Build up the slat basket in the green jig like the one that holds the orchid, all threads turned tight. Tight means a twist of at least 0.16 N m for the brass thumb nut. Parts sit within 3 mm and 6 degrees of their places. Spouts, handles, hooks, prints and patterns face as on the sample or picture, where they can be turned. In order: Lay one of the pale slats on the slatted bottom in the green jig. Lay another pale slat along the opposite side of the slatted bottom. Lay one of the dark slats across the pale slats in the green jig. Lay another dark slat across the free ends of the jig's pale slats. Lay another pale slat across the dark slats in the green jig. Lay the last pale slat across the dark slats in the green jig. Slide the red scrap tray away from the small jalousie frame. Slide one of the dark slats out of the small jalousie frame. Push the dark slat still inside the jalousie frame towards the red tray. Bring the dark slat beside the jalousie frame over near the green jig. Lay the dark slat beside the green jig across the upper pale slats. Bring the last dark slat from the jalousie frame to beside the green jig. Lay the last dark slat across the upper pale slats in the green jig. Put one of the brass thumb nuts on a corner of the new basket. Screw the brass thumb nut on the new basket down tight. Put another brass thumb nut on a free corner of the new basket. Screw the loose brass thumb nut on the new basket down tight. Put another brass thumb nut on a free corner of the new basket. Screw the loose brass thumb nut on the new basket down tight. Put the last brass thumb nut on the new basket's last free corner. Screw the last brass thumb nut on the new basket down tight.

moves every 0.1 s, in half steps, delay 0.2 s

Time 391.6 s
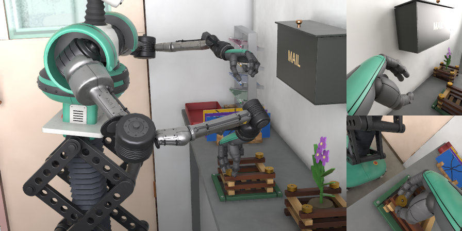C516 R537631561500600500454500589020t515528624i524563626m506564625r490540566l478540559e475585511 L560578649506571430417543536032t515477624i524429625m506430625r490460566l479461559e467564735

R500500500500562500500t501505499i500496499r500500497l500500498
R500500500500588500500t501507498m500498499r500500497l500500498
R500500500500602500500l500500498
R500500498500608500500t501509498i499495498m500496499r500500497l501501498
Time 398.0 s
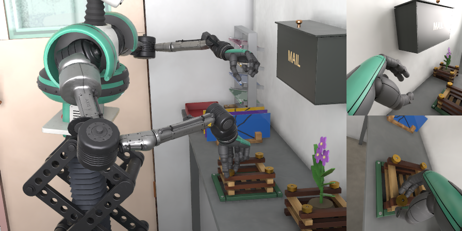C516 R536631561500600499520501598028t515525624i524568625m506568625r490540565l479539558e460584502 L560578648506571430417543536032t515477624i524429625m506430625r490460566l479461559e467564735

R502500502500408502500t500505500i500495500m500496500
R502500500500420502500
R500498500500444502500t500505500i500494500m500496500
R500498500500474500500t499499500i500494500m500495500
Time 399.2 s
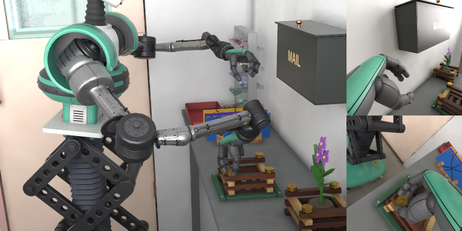C516 R537631561499600500466500594017t515530624i525561625m507564625r490540564l479539557e471585508 L560578648506571430417543536032t515477624i524429625m506430625r490460566l479461559e467564735

R500500500500602500500r500500497l500500498
R500500498500602500500r500500497l500501498
R500500498500602500500
R498500500500602500500r500501497l500501498
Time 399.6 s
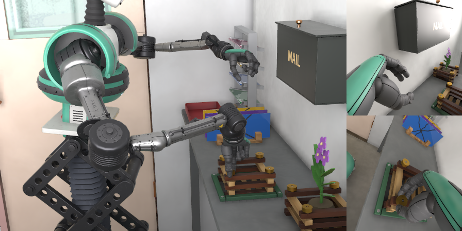C516 R537631561499600499537501593017t515530624i524561626m506563625r490540560l479539555e455584500 L560578648506571430417543536032t515477624i524429625m506430625r490460566l479461559e467564735

R498500500500602498500
R498500500500602498500
R500500500500602500500t503517494r499501499l500501499
R500500498500598500500
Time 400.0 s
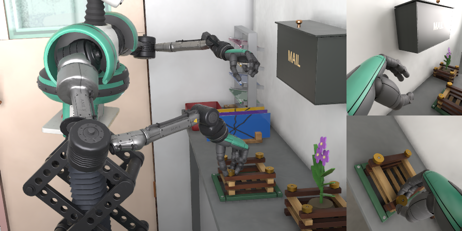C516 R537631561500600500590501544017t515531624i524562626m506564625r490541557l479541552e448586499 L560578648506571430417543536032t515477624i524429625m506430625r490460566l479461559e467564735

R500500498500588500500
R498500498498560502500m500491496r500501499l500501499
R498498498498528502500
hold
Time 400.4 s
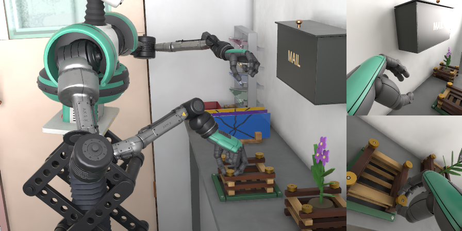C516 R537631561500600501598500479017t516531624i524562626m506563625r490542557l478541552e450598510 L560578649506571430417543536032t515477624i524429625m506430625r490460566l479461559e467564735

hold
R500498498500496500500t502513497i499493498m500494498r500501500
R500498498500490500500t500504499i500498499m500498499r500501500
R500498498500466502500t500499500i500501500m500501500r500499500
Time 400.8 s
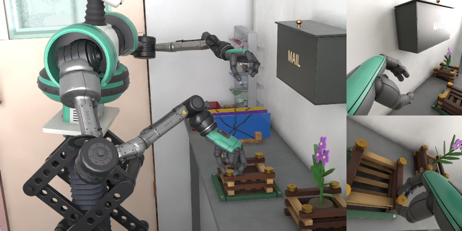C516 R536631561500600500597500474017t516530624i524561626m506563625r490542556l478542551e450598511 L560578648506571430417543536032t515477624i524429625m506430625r490460566l479461559e467564735

R498500498500438502500t500499500i500502500m500502500r500499500
R498500498500414500500t499499500i499502500m500502500
R498500500500400500500t499498500i500502500m500503500
R500498500502394500500t499496499i499505499m500504500r500500502l500499501
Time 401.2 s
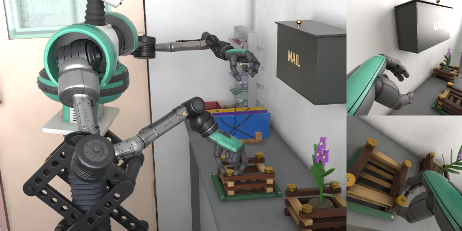C516 R536631561499600499600501504021t517528625i524564626m507565625r490542556l478542551e448591502 L560578648506571430417543536032t515477624i524429625m506430625r490460566l479461559e467564735

R500500500502394500500t499497500i500505499m500503500l500499503
R502498498502394500500r500499506l500499504
R502498498502394500500i500501500r500499504l501498506
R502498500504394501500
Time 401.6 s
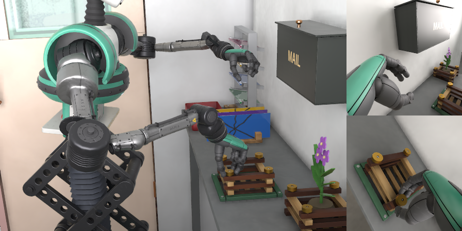C516 R536631561499600498570502572029t515525624i524569625m507568625r490542558l478541553e452581497 L560578648506571430417543536032t515477624i524429625m506430625r490460566l479461559e467564735

R500498502504394501500r500500502l500500503
R500496502502394500500i500499500r500500502l500500502
R502496502502396500500t500502500i500498500m500498500r500499504l501499502
R502498500500406500500t500504499i500499500m500499500
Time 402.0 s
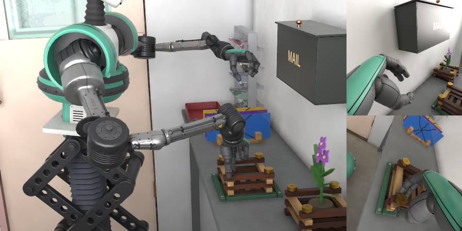C516 R536631560499600499500501600029t515525625i524569625m507569625r490541562l478540558e466584505 L560578648506571430417543536032t515477624i524429625m506430625r490460566l479461559e467564735

R500498500500422502500t501510498i500497499m500497499r500500501l501500499
R500498500500452502500t500501500i500501500m499500500r500500501l500500501
Rt500506499i500497500m500497500r500501500l500500499
Rt500510497i499495499m500495499r500500497l500500498
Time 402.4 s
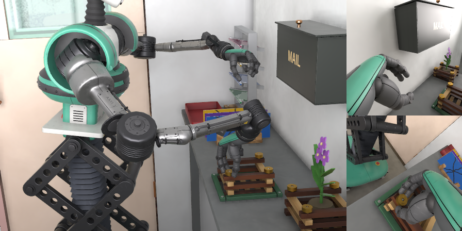C516 R536631560499600500439500580021t516530624i524567625m506567624r490540565l479539559e478583513 L560578648506571430417543536032t515477624i524429625m506430625r490460566l479461559e467564735

Rt501512497r500500497
Rt501509497m500495498r500500497l501500497
Rt500506499i500498500m500496499r500500497l501501498
Rt500503499i500499500m500498499l501501498
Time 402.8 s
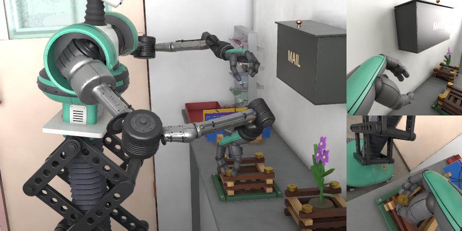C516 R536631560499600500439500579018t516532623i523565624m506566625r490540563l479539557e479583514 L560578648506571430417543536032t515477624i524429625m506430625r490460566l479461559e467564735

R498498502t500502500i500500501r500500497l500500498
Rt500501500m500499500r500501498l500501498
Rt500501500i500501500r499501499l500501499
Rt500501500m500500501r499501501l500500501
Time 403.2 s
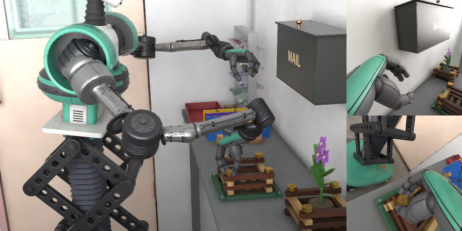C516 R536631561499600499439500579020t516530624i523565625m507566625r491541559l479540554e479583513 L560578648506571430417543536032t515477624i524429625m506430625r490460566l479461559e467564735

Rr500500502l500499502
Rt500507498i500497499m500497499r500500503l500499502
R498500500500502500500t501517494i499492498m499492496r500500501
R498500500500512500500t502527489i498487496m499487494r500501498l500501498
R498498500500524500500t503527489
R498498502500534500500t503528489i499488497m500487495l501501498
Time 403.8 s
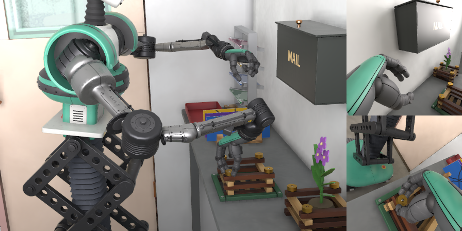C516 R536631560499600499440500580017t516531624i523563624m506564625r490541562l478540556e478583513 L560578648506571430417543536032t515477624i524429625m506430625r490460566l479461559e467564735

R500498502500542500500t504527489i499489496m500486494r500501497l500501498
R500498502500538500500l500501498
R500498500500528498500
R500498500500520498500
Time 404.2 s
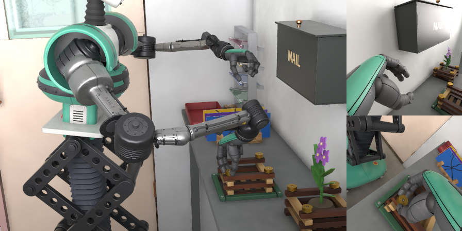C516 R536631561499600499462500593016t514532623i524562624m507565625r490542558l478541553e472584509 L560578648506571430417543536032t515477624i524429625m506430625r490460566l479461559e467564735

R500498498500516500500t506527489i498490497r499501499l500500499
R500498500500516500500
R500498500500516500500
R500498500500516500500
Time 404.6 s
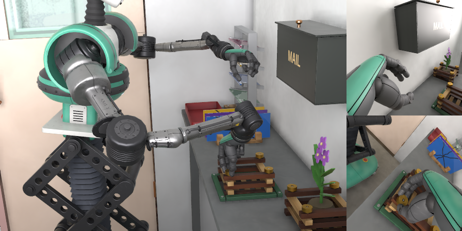C516 R536631561499600500476500597016t513532623i524562624m507565625r490543557l478542551e469585507 L560578648506571430417543536032t515477624i524429625m506430625r490460566l479461559e467564735

R500498500500516500500
R500498500500516500500
R498498500500516500500t507527489i498489496m498485494
R498500500500516500500
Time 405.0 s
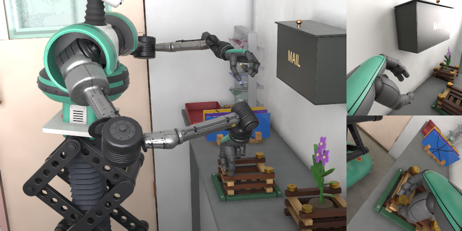C516 R536631561499600500488500599016t513533623i524562624m507565625r489543556l478542551e467585505 L560578648506571430417543536032t515477624i524429625m506430625r490460566l479461559e467564735

R500500498500516500500
R500498498500516500500
R500498500500516500500
R500498500500516500500
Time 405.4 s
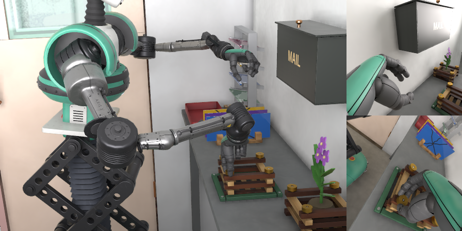C516 R536631561499600500499500600016t514533623i524562624m505565625r489543556l478542551e464585504 L560578648506571430417543536032t515477624i524429625m506430625r490460566l479461559e467564735

R500498500500516498500t508527489
R498500500500518498500
R500500500500494500500
hold
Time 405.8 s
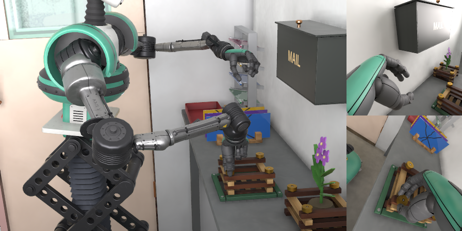C516 R536631561499600500510500599016t514533623i524562624m505565625r489543556l478542551e461584502 L560578648506571430417543536032t515477624i524429625m506430625r490460566l479461559e467564735

hold
hold
R498498500
R498498500500508500500
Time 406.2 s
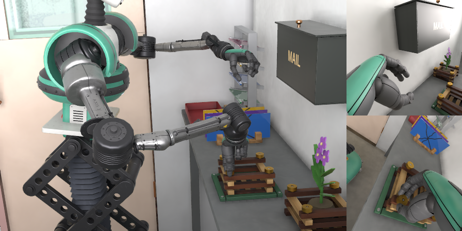C516 R536631561499600500506500600016t515533624i524562624m505565625r489543556l478542551e463584503 L560578648506571430417543536032t515477624i524429625m506430625r490460566l479461559e467564735

R500498500500520500500
R500498500498530500500
R500498500498538500500
R500498500500540500500
